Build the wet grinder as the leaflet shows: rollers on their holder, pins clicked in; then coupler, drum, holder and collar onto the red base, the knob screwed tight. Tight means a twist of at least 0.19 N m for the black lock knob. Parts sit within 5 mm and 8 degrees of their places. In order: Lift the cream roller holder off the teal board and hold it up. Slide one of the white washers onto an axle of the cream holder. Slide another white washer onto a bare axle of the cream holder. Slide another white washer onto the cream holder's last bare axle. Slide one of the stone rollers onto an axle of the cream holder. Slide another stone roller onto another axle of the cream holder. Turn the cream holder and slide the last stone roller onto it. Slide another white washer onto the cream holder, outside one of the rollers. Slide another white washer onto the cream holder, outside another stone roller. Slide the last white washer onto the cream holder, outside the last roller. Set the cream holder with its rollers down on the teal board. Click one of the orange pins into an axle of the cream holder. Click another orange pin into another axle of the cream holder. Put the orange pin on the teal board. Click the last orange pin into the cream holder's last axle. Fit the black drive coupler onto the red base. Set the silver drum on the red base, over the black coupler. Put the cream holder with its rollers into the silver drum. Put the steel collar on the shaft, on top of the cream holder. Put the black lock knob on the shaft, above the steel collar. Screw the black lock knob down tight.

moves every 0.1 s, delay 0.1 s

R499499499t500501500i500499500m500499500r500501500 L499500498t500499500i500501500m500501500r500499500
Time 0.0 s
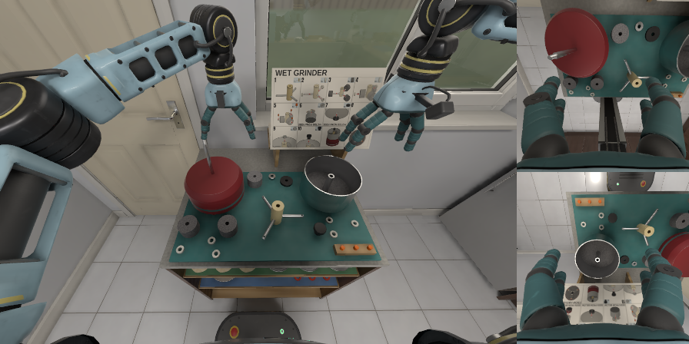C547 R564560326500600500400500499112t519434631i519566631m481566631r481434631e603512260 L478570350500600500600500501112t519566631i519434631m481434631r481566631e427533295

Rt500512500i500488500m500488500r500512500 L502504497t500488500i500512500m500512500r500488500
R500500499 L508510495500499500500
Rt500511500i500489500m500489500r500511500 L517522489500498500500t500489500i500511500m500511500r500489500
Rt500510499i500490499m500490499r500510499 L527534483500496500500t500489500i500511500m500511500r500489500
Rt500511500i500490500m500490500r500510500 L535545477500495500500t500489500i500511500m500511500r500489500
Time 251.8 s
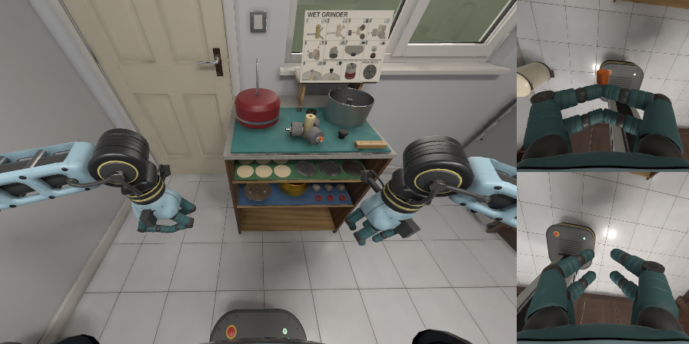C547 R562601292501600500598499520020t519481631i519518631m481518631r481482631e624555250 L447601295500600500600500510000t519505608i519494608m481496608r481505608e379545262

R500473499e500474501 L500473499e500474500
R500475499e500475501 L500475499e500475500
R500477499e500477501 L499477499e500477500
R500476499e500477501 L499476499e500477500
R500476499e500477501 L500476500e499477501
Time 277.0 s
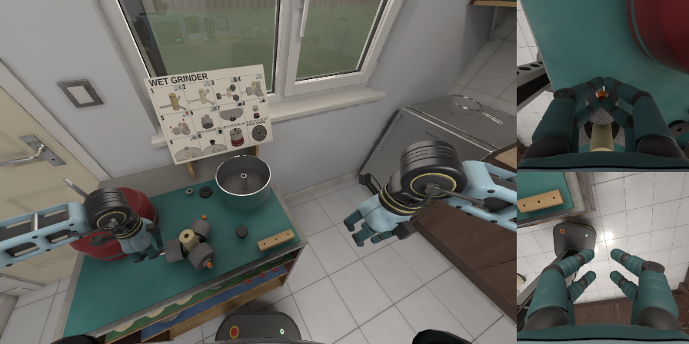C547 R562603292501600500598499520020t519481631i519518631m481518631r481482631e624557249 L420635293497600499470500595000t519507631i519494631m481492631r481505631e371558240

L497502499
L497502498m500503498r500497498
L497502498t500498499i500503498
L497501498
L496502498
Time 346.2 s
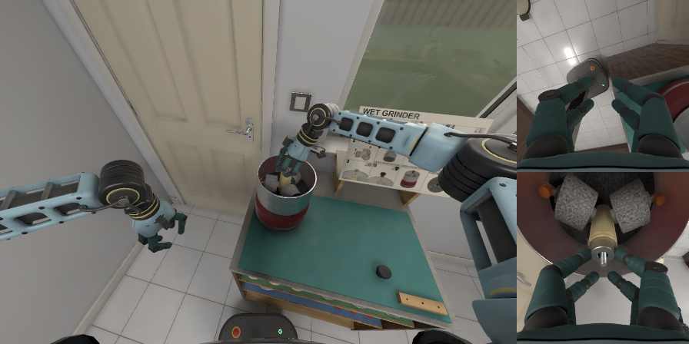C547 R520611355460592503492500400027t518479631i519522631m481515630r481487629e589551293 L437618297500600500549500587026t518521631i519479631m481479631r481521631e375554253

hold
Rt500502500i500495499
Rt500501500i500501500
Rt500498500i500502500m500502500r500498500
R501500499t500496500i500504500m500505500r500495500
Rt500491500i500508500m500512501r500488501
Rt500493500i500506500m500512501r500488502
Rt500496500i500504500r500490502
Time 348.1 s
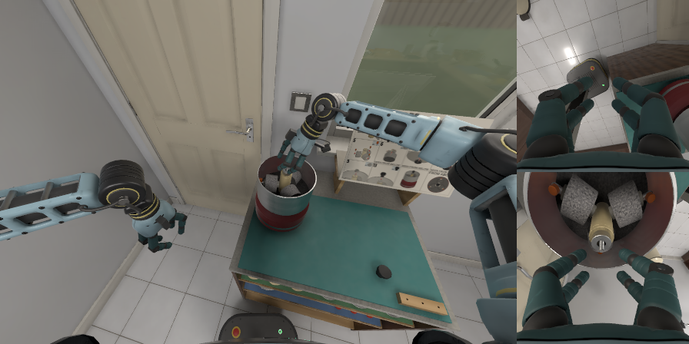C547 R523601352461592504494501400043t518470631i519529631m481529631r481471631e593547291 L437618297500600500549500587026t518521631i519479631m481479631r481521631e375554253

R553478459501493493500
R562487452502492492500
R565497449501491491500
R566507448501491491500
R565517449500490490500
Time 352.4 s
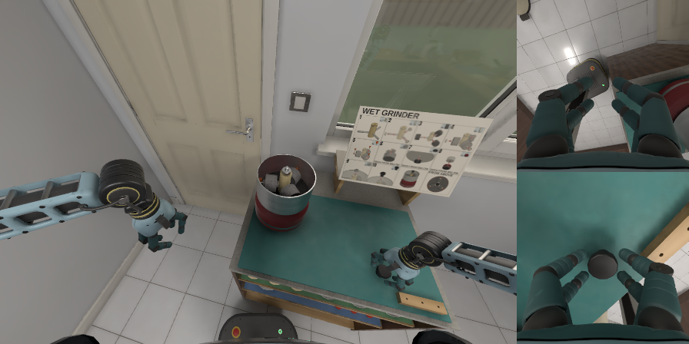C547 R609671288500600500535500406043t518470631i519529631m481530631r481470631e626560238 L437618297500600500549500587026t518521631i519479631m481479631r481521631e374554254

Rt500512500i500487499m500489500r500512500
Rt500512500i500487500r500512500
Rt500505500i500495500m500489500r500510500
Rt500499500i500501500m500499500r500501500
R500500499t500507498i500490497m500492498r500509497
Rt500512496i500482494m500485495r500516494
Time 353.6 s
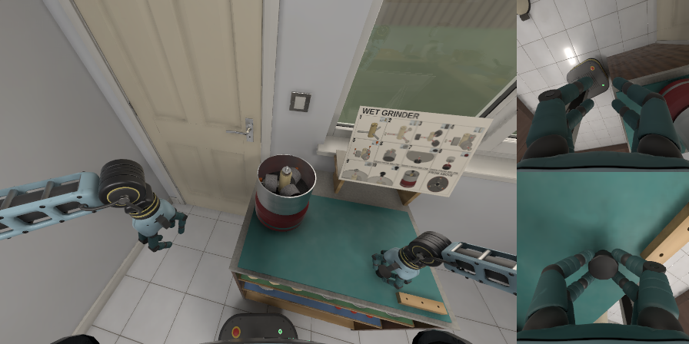C547 R609671288500600500535500406022t519482630i519520631m481520631r481481631e626560238 L437618298500600500549500587026t518521631i519479631m481479631r481521631e374554254

R499493500
R497485501500498500500
R492472505500493500500
R485461511500486500500
R474452519500476500500i500481492m500483493r500517493
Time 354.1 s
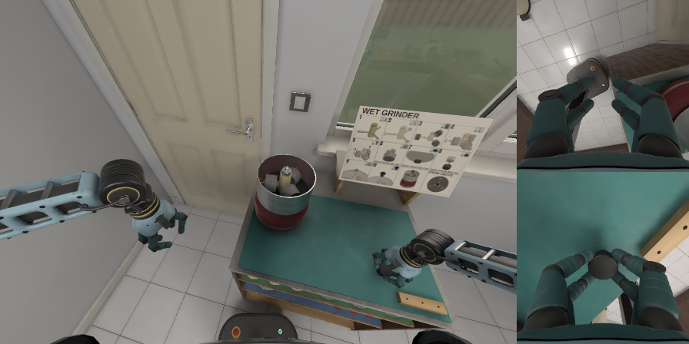C547 R608667288500600500537500407021t519482630i519519631m481520631r481481631e626559235 L437618297500600500549500587026t518521631i519479631m481479631r481521631e374554254

R465448527500468500500t499512496i500479491m500480492r500520492
R459446531499461500500t499514495i500477490m500478491r500522491
R456445534499458500500i500476489m500478490r500523489
R454446534499457500500r500523490
R454447535500457500500
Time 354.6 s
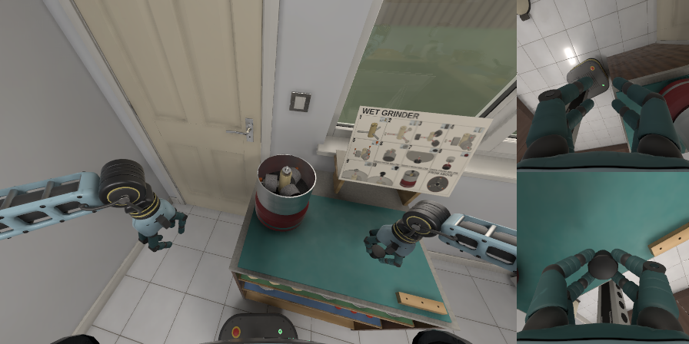C547 R595647299501600500572500431020t519482630i519519631m481520631r481481631e626558237 L437618298500600500549500587026t518521631i519479631m481479631r481521631e374554254

R454450535500456501500
R454453535500456501500
R454456534499456501500
R454458535500457500500
R454460534500457500500
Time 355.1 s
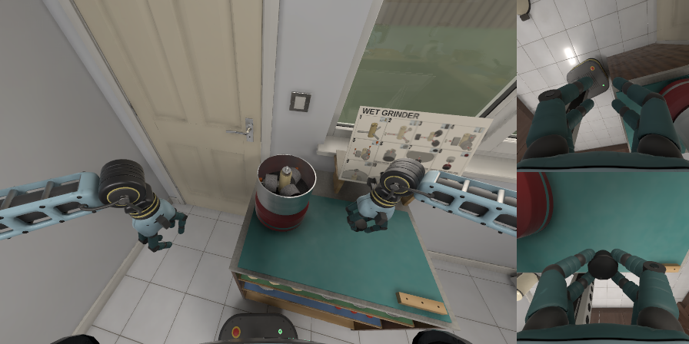C547 R575626314500600500600500491020t519482630i519519631m481519630r481481631e621555258 L437618297500600500549500587026t518521631i519479631m481479631r481521631e374554254

R454460534500457501500
R454460534500457501500e471484547
R454460535500457501500e467483546
R454462534500457501500e464482543
R454464534501457501500
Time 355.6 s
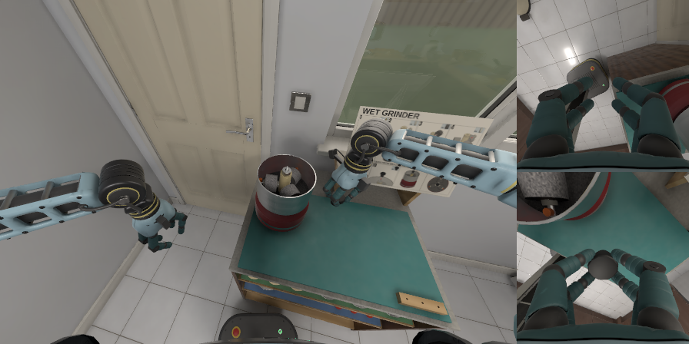C547 R559612327500600499590500543020t519482630i519519631m481519630r481481631e612551273 L437618297500600500549500587026t518521631i519479631m481479631r481521631e375554254

R455468534501457501500
R455471534501457500500e455486535
R455473534501457500500e451486533
R455475534501458500500e448487530
R456477533501459501500
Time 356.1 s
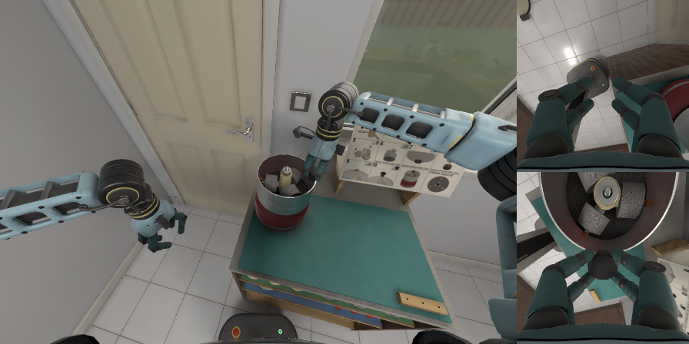C547 R539598343501600499544501590020t519482630i519519631m481519630r481481631e591543291 L437617297500600500549500587026t518521631i519479631m481479631r481521631e375554253

R459478531501461501500
R467482525501468501500
R476487518501476501500
R487493510501486500500
R495496504
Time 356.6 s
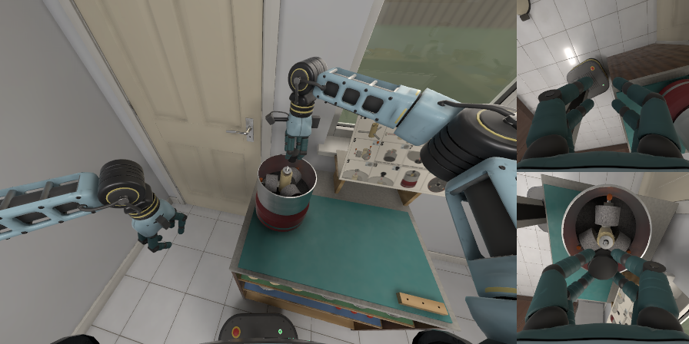C547 R525591353500600499502501600020t519482630i519519631m481519630r481481631e577541297 L437618297500600500549500587026t518521631i519479631m481479631r481521631e375554253

Rt499509497i501484494m501485494r501516494
Ri501484494m501485494r501516494
Ri501484494m501484494r501516494
Ri501483494m501484494r501516494
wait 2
R502500498
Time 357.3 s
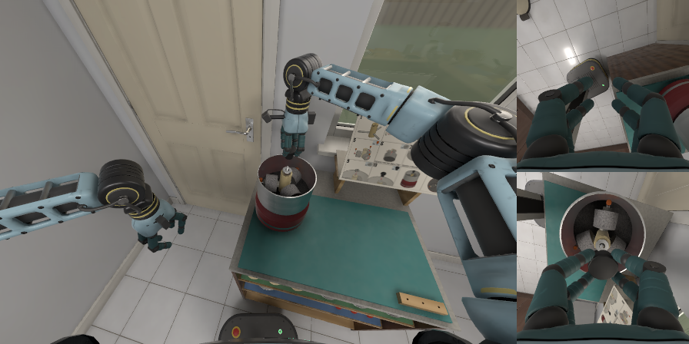C547 R524590355500600500496500600021t519482630i519519631m481520630r481481631e574541298 L437618297500600500549500587026t518521631i519479631m481479631r481521631e375554253

Ri501483494m501484494r501516494
Ri501483494m501484494r501516494
Ri501483494m501484494r501516494
Ri501483494m501484494r501516494
Ri501483494m501484494r501516494
Ri501483494m501484494r501516494
R502503498i501483494m501484494r501516494
R502509498i501483494m501484494r501516494
R502517498i501483494m501484494r501516494
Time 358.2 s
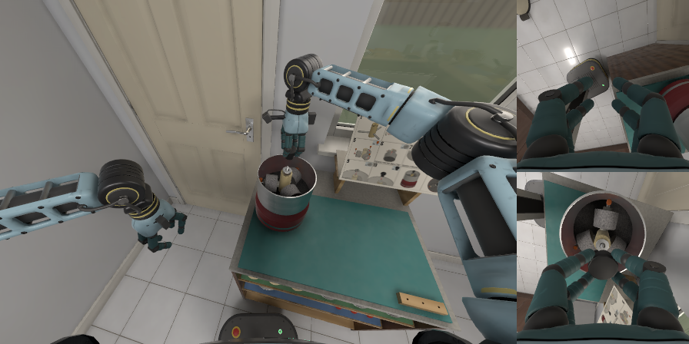C547 R524590355500600500496500600021t519482630i519519631m481520630r481481631e575542298 L437618297500600500549500587026t518521631i519479631m481479631r481521631e375554253

R502524497i501483494m501484494r501516494
R501524497i502483494m501484494r502516494
R501519497i502483494m502484494r502516494
R501512498501500501500i502483494m502484494r502516494
Ri502483494m502484494r502516494
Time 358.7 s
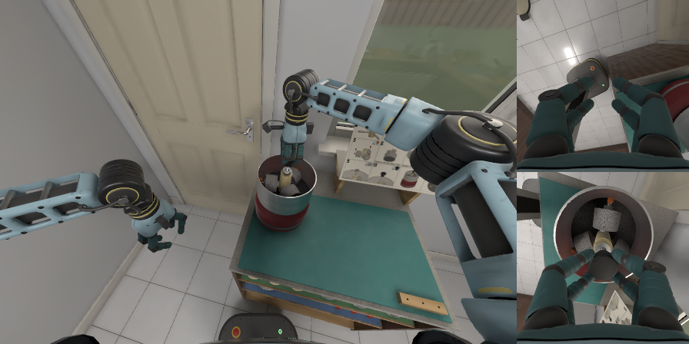C547 R524599354500600500496500600021t519482630i519519631m481520630r481481631e576545298 L437618297500600500549500587026t518521631i519479631m481479631r481521631e375554253

Ri502483494m502484494r502516494
Ri502483494m502484494r502516494
Ri502483494m502484494r502516494
Ri502483494m502484494r502516494
Ri502483494m502484494r502516494
R501501499i502483494m502484494r502516494
R501503499500500499500i502483494m502484494r502516494
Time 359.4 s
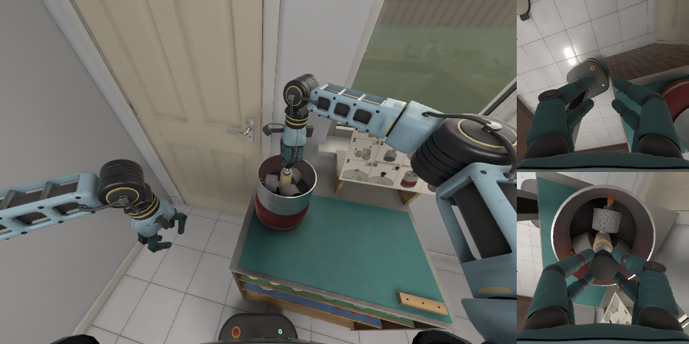C547 R524600354500600500496500600021t519482630i519519631m481520630r481481631e577546298 L437618297500600500549500587026t518521631i519479631m481479631r481521631e375554253

R501505499i502483494m502484494r502516494
R501505499i502483494m502484494r502516494
R501506499i502483494m502484494r502516494
R501506499i502483494m502484494r502516494
R501505499i502483494m502484494r502516494
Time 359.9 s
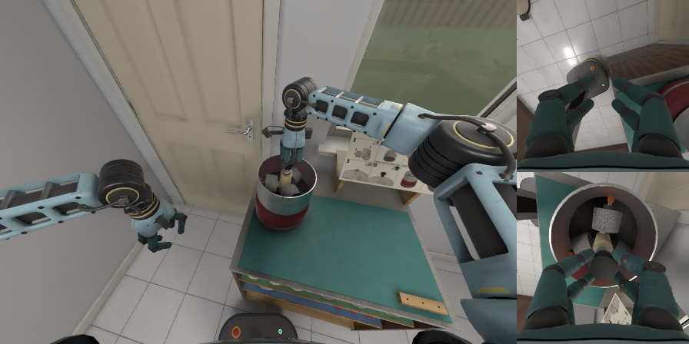C547 R524602354501600500496500600021t519482630i519519631m481520630r481481631e576546298 L437618297500600500549499587026t518521631i519479631m481479631r481521631e375554253

R501504499i502483494m502484494r502516494
Ri502483494m502484494r502516494
R502501499i502482493m502483493r502518493
Rt499511497i502480492m502480492r502520492
Rt499513495i502477490m502478490r502522490
Rt499514495i502476490m502477490r502524490
Ri502477490m502477490r502524490
R502501499500512500500t499511496i502480491m502480492r502520491
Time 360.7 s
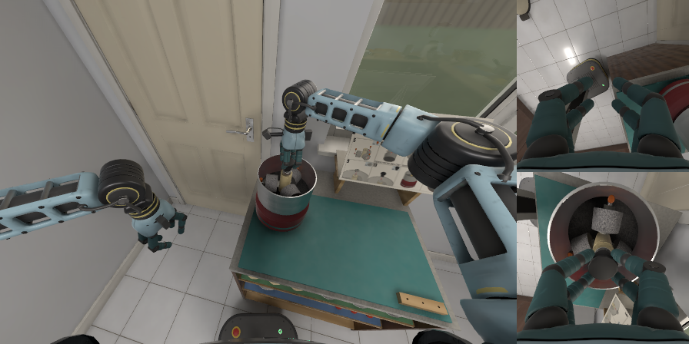C547 R524603354500600500496500600020t519482630i519518631m481519630r481481631e577547298 L437618297500600500549499587026t518521631i519479631m481479631r481521631e375554254

R502501499500533500500t499510497i502482493m502483493r502518493
R502501499500553500500t499509498i502484494m502484494r502517494
R501501499500565500500i502485494m502485494r502515494
R501501499500570500500t499508498i502486495m502486495r502515495
R501501499501572500500i502487495m502487495r502514495e498495500
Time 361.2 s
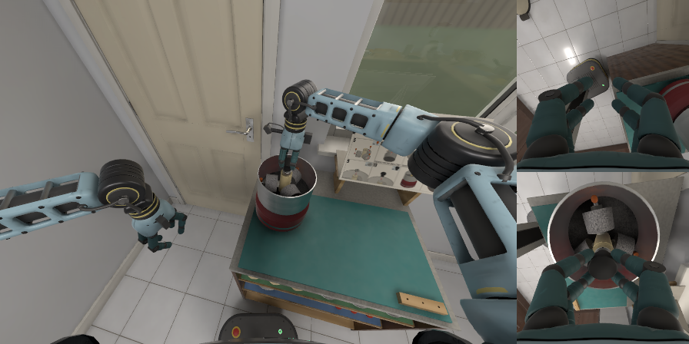C547 R524603355500600500549500587021t519481631i519519630m481519630r481481631e576547298 L437618297500600500549499587026t518521631i519479631m481479631r481521631e375554254

R501501499501572500500i502487495m502487495r502514495
R501501499500572499500i502487495m502487495r502514495
R502501499500572500500t499507498i502487496m502487496r502513496
R501501499500572500500i502487496m502487496r502513496
R501501499500572500500i502487496m502488496r502513496
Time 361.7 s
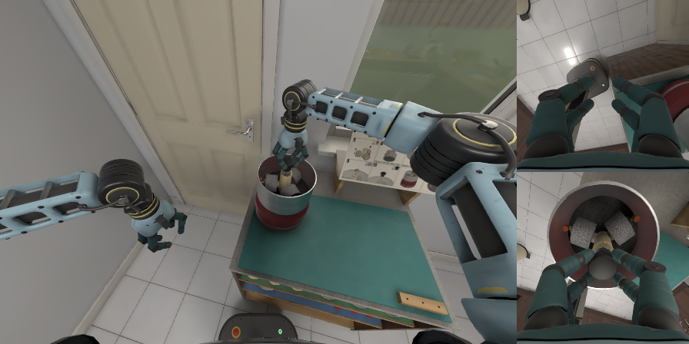C547 R524603355500600500599500516021t519481631i519519631m481520630r481481631e576545298 L437617297500600500549499587026t518521631i519479631m481479631r481521631e375554254

R501501499500573500500i502487496m502488496r502513496
R501501499500573499500i502487496m502488496r502513496
R501501499500572499500i502487496m502488496r502513496
R501501499500572500500i502487496m502488496r502513496
R501501499500572500500i502487496m502487496r502513496e497494500
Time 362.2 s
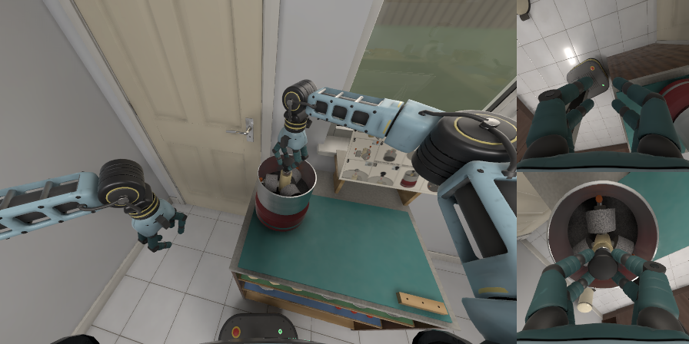C547 R524603355500600500567500425022t518481631i519519631m481520630r481481631e576544298 L437617297500600500549499587026t518521631i519479631m481479631r481521631e375554254

R501501499500572500500i502487496m502487496r502512496
R501501499500572500500i502487496m502487496r502512496
R501501499500572500500i502487496m502487496r502512496
R501501499500572500500i502487496m502487496r502512496
R501501499500573500500i502487496m502487496r502512496
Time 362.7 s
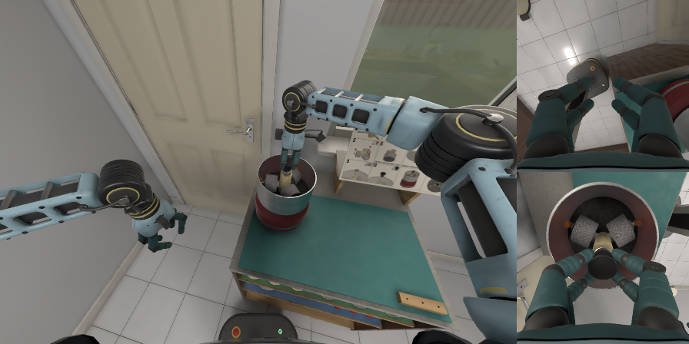C547 R524603355500600500464501407022t518481631i519519631m481520630r481481631e576542298 L437618297500600500549499587026t518521631i519479631m481479631r481521631e375554254

R501501499500573500500i502487496m502487496r502512496
R501501499500572500500i502487496m502487496r502512496
R501501499500572500500i502487496m502487496r502512496
R501501499500572500500t500504499i501493498m501494498r501506498e496493499
R501501499500572500500t500501500i500501500m500501500r500501500
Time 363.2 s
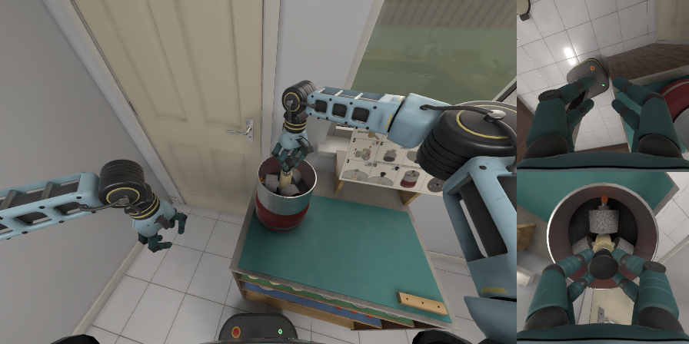C547 R524603355501600500405501470022t518481631i519519631m481520630r481481631e575541298 L437618297500600500549499587026t518521631i519479631m481479631r481521631e375554254

R501501499500548500500t500498500i500502500m500502500r500498500
R501501499500506500500t500495500i500504500m500504500r500496500
R501501499500466500500t500493500i500505500m500505500r500494500
R501501499500441500500t500493500i500506500m500506500r500494500
R501500499500431501500t500497500i500504500m500502500r500496500
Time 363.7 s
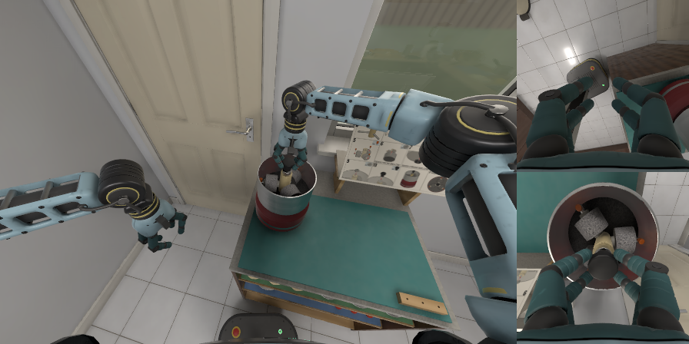C547 R524604354501600500401501514030t519477631i519523631m481524631r481477631e574539297 L437618297500600500549500587026t518521631i519479631m481479631r481521631e375554254

R501499498500428501500i500501500r500499500
R501499498500427500500
R501500498500426500500
R500500499500426500500
R501500499500427500500
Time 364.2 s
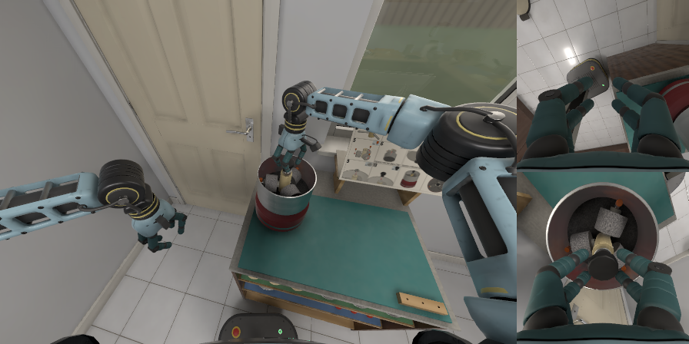C547 R524604354500600500442500419036t519474631i519526631m481526631r481474631e575542298 L437618297500600500549499587026t518521631i519479631m481479631r481521631e375554253

R501500499500427500500
R501499499500427500500
R501499499500426500500e499501500
R501499498500426500500
R501500498500427500500
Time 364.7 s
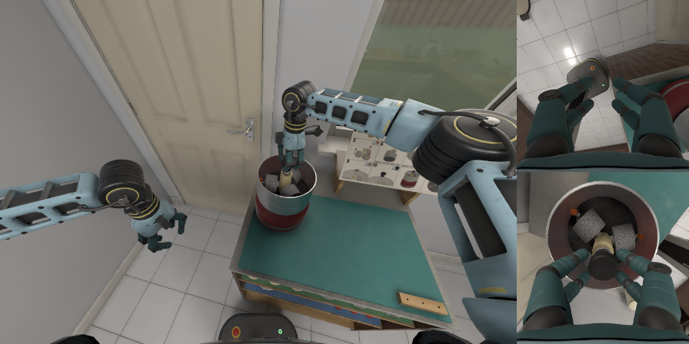C547 R524604354501600500539500408036t519474631i519526631m481526631r481474631e576544298 L437618297500600500549500587026t518521631i519479631m481479631r481521631e375554253

R501500498500427501500
R501500499500427501500
R501499499500426500500
R501499499500427500500
R501499499500427500500
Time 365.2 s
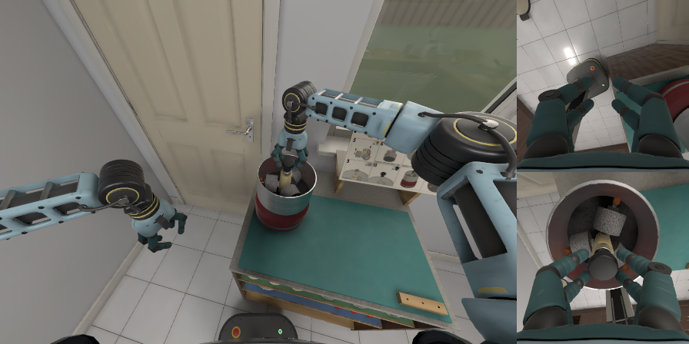C547 R524604354501600500599500486036t519474631i519526631m481526631r481474631e576545298 L437618297500600500549500587026t518521631i519479631m481479631r481521631e375554253

R501500499500427500500
R501500499500426500500
R501500498500426500500
R501499498499427500500
R502499498499427500500
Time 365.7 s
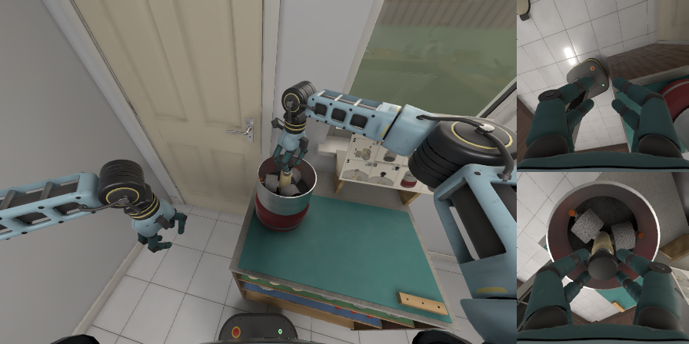C547 R524604354501600501564499577036t519474631i519526631m481526631r481474631e577547298 L437618297500600500549500587026t518521631i519479631m481479631r481521631e375554253

R501499499499427500500e497502501
R501500499500426501500t500505500i500495500m500496501r500505500
R501500499500426501500
R501500499500439500500t500505500i500495500m500496500r500505500
R501499499500461500500t500505500i500495500m500495500r500505500
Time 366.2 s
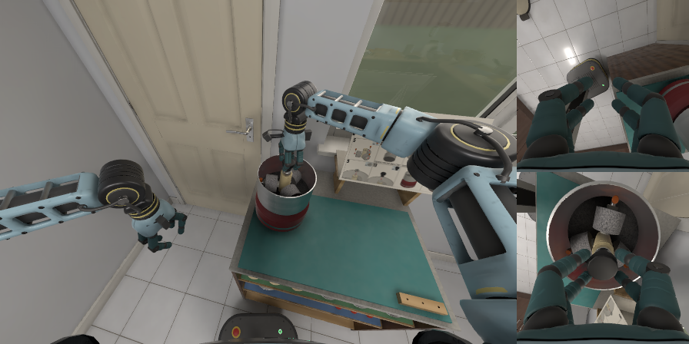C547 R524604354500600500468500595029t519478631i519523631m481523631r481478631e577548298 L437618297500600500549500587026t518521631i519479631m481479631r481521631e375554253

Rt500502499i500496499m500496499r500503499
R501499499500493500500t500505498i500491497m500492497r500509497
Rt500506498i500489496m500490497r500512496
Rt500505498i500492497m500493497r500509497
Rm500494499
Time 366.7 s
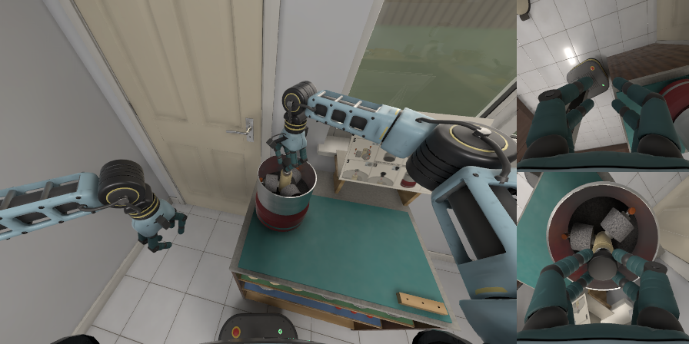C547 R524604354500600500446500584024t519480631i519520631m481520630r481479631e577548298 L437618297500600500549500587026t518521631i519479631m481479631r481521631e375554253

R501499499500504500500t499504499i500493498
R501499499500523500500
R501499499500544500500
R501499499500561500500e498496500
R501499499501569500500t500505498i500492497m500492497r500509497
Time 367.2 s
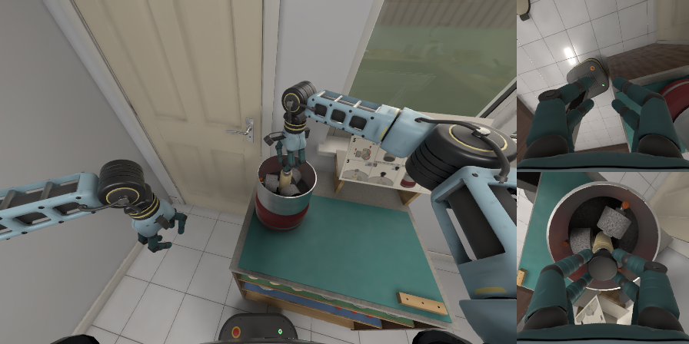C547 R524604354501600500481500598024t519480631i519520630m481520631r481480631e576548298 L437618297500600500549499587026t518521631i519479631m481479631r481521631e375554253

R501499499501572500500t500506498i500490497m500491497r500511497
R501499498501573500500t500507497i500489496m500490496r500512496
R501499498500574500500t500507498i500489497
R501499499500574500500
R501499499501574500500
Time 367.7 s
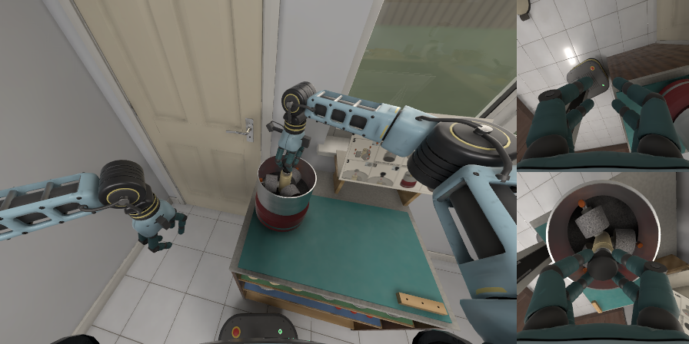C547 R524604354501600500565500576023t519480630i519520630m481519630r481480630e576547298 L437618297500600500549500587026t518521631i519479631m481479631r481521631e375554253

R501499499501574500500e498495500
R501499499501573500500
R501499499500573500500
R501499499500573500500
R501499499501574500500
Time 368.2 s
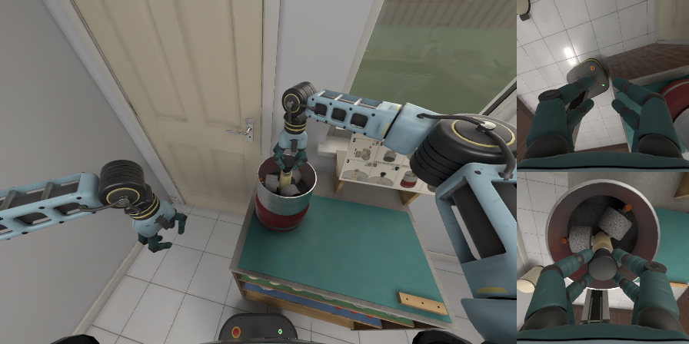C547 R524604354500600500599500484023t519480630i519520631m481520630r481480630e576546298 L437618297500600500549500587026t518521631i519479631m481479631r481521631e375554253

R501499499501574500500
R501499499501574500500
R501499499500573500500
R501499499500573500500e496494500
R501499499500573500500
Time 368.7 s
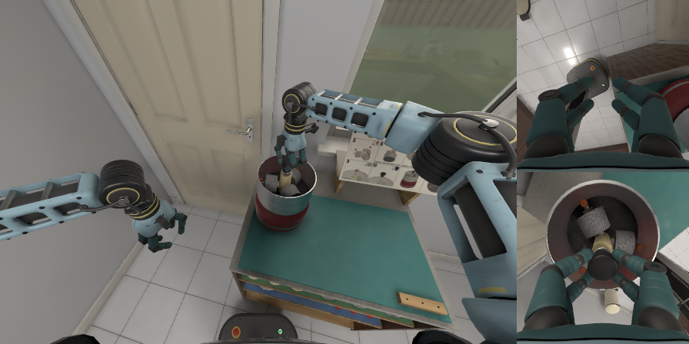C547 R524604354500600500528500404023t519481630i519520631m481520630r481480630e576544298 L437618297500600500549500587026t518521631i519479631m481479631r481521631e375554253

R501499499500574500500
R501499499500574500500
R501499499500574500500
R501499499500574500500
R501499499500573500500
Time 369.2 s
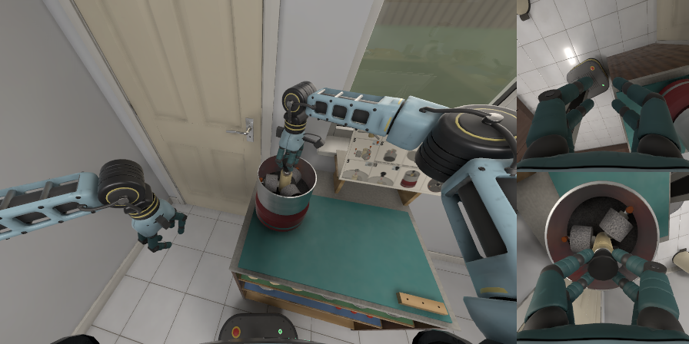C547 R524604354500600500432500426023t519481630i519520631m481520630r481480630e576542297 L437618297500600500549500587026t518521631i519479631m481479631r481521631e375554253

R501499499500573500500
R501499499500573500500t500504499i500491497m500492498r500508497
R501499499500574500500t500501499i500497499m500497499r500503499e496492499
R501499499500566500500t500499500i500501500m500501500r500499500
R501499499500528500500t500497500i500503500m500503500r500497500
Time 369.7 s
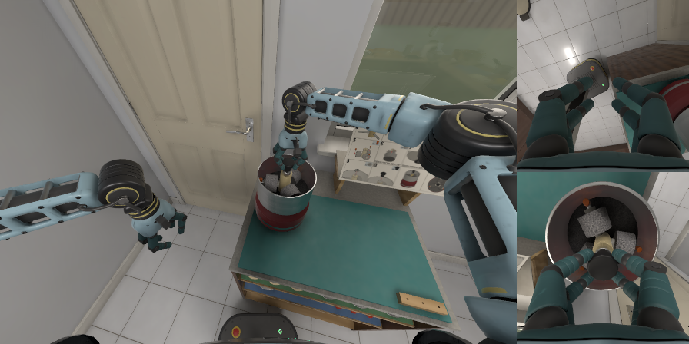C547 R524604354500600500400500509024t519480630i519520631m481520630r481480630e575540297 L437618297500600500549500587026t518521631i519479631m481479631r481521631e375554253

R501499499500484500500t500497500i500504500m500504500r500497500
R501499499500451500500
R502500498500435500500m500502500
R502500498500429500500t500499500i500502500r500499500
R501500498500427500500t500498500m500501500r500498500
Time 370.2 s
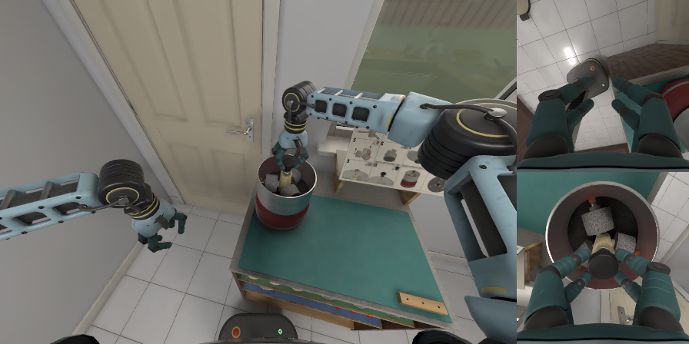C547 R524604354500600500403500476031t519476630i519524631m481524630r481477630e575540297 L437618297500600500549500587026t518521631i519479631m481479631r481521631e375554253

R501500498500427500500
R500499499500427500500t499498501m500502501
R501500499500426500500
R501500499500426500500
R501500498500426500500
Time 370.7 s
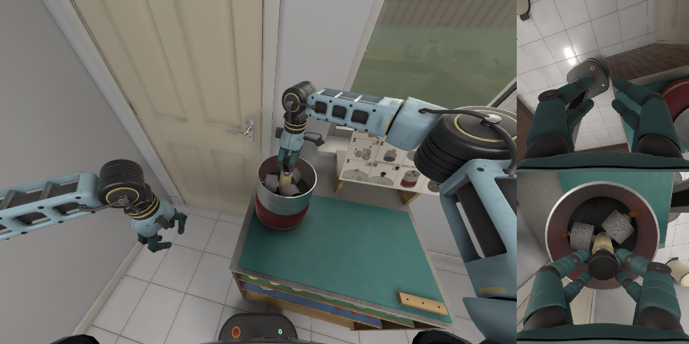C547 R524604354500600500479500402035t518474631i519525631m481526631r481475631e576543298 L437618297500600500549499587026t518521631i519479631m481479631r481521631e375554253

R501499498500427500500e499502501
R501499498500427500500r500499501
R501499499500427500500
R501500499500427501500
R501500499500427501500
